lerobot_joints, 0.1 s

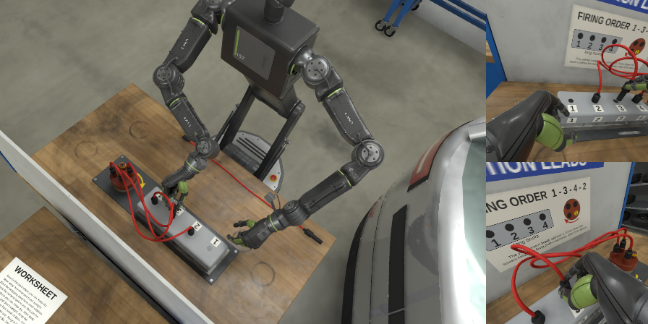R joints 68 -5 -86 68 11 -78 145, 620 123 176, 53 47 -70, 66 -75 0, 3, tips 16 34 123, 16 59 125, 7 45 63, -10 43 56, -22 42 51. L joints 55 70 -80 88 122 -15 8, 538 317 128, 14 -69 -71, -98 -19 -1, 18, tips 15 -24 124, 15 -70 126, 6 -44 74, -10 -40 66, -21 -39 59. Torso joints 470. Base. Camera 962 505 1369, -45 -23 -86, -63 77 12
{"right_j1.pos": 67.6, "right_j2.pos": -4.6, "right_j3.pos": -86.2, "right_j4.pos": 68.0, "right_j5.pos": 11.3, "right_j6.pos": -77.8, "right_j7.pos": 145.4, "right_grip.pos": 3, "right_thumb_x.pos": 15.8, "right_thumb_y.pos": 34.4, "right_thumb_z.pos": 123.2, "right_index_x.pos": 15.8, "right_index_y.pos": 58.7, "right_index_z.pos": 124.6, "right_middle_x.pos": 6.7, "right_middle_y.pos": 45.1, "right_middle_z.pos": 63.1, "right_ring_x.pos": -9.9, "right_ring_y.pos": 42.7, "right_ring_z.pos": 56.1, "right_little_x.pos": -21.9, "right_little_y.pos": 42.0, "right_little_z.pos": 50.8, "left_j1.pos": 54.9, "left_j2.pos": 70.1, "left_j3.pos": -80.3, "left_j4.pos": 88.2, "left_j5.pos": 122.4, "left_j6.pos": -14.9, "left_j7.pos": 8.4, "left_grip.pos": 18, "left_thumb_x.pos": 15.1, "left_thumb_y.pos": -24.1, "left_thumb_z.pos": 124.3, "left_index_x.pos": 15.1, "left_index_y.pos": -69.7, "left_index_z.pos": 125.6, "left_middle_x.pos": 6.1, "left_middle_y.pos": -43.5, "left_middle_z.pos": 73.8, "left_ring_x.pos": -9.8, "left_ring_y.pos": -40.2, "left_ring_z.pos": 66.1, "left_little_x.pos": -21.0, "left_little_y.pos": -39.3, "left_little_z.pos": 59.3, "t1.pos": 469.7, "forward.pos": 0.0, "left.pos": 0.0, "turn_left.pos": 0.0}

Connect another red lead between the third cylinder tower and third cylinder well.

{"right_j1.pos": 66.8, "right_j2.pos": -4.6, "right_j3.pos": -86.8, "right_j4.pos": 66.3, "right_j5.pos": 9.6, "right_j6.pos": -75.7, "right_j7.pos": 146.4, "right_grip.pos": 0, "right_thumb_x.pos": 19.1, "right_thumb_y.pos": 60.5, "right_thumb_z.pos": 112.0, "right_index_x.pos": 21.3, "right_index_y.pos": 31.7, "right_index_z.pos": 111.0, "right_middle_x.pos": 6.7, "right_middle_y.pos": 45.1, "right_middle_z.pos": 63.1, "right_ring_x.pos": -10.0, "right_ring_y.pos": 43.0, "right_ring_z.pos": 56.1, "right_little_x.pos": -21.5, "right_little_y.pos": 42.0, "right_little_z.pos": 50.7, "left_j1.pos": 54.9, "left_j2.pos": 70.1, "left_j3.pos": -80.3, "left_j4.pos": 88.2, "left_j5.pos": 122.4, "left_j6.pos": -14.9, "left_j7.pos": 8.4, "left_grip.pos": 18, "left_thumb_x.pos": 15.0, "left_thumb_y.pos": -24.2, "left_thumb_z.pos": 124.3, "left_index_x.pos": 15.3, "left_index_y.pos": -69.8, "left_index_z.pos": 125.5, "left_middle_x.pos": 5.8, "left_middle_y.pos": -43.5, "left_middle_z.pos": 73.3, "left_ring_x.pos": -9.9, "left_ring_y.pos": -40.1, "left_ring_z.pos": 65.5, "left_little_x.pos": -21.6, "left_little_y.pos": -39.3, "left_little_z.pos": 59.4, "t1.pos": 469.7, "forward.pos": -0.1, "left.pos": 0.1, "turn_left.pos": 0.0}
